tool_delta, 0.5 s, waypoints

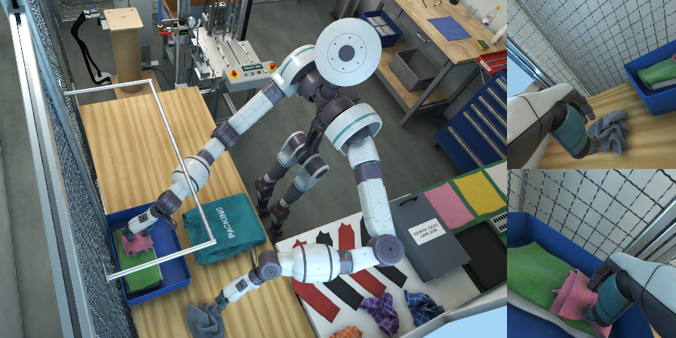R -219 1590 634, -13 99 -5, -91 -14 -38, 36, tips 22 31 153, 30 88 156, 6 86 154. L 180 1479 356, -11 99 -9, 76 14 64, 40, tips 21 -28 153, 30 -88 155, 6 -88 154. Base. Camera 1669, 16 82 55, 98 -19 0

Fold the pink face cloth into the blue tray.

R500494501500500500510t500498499i499507498m500506500 L500500500500500500501t500501500i500500500m500500500 B500500500
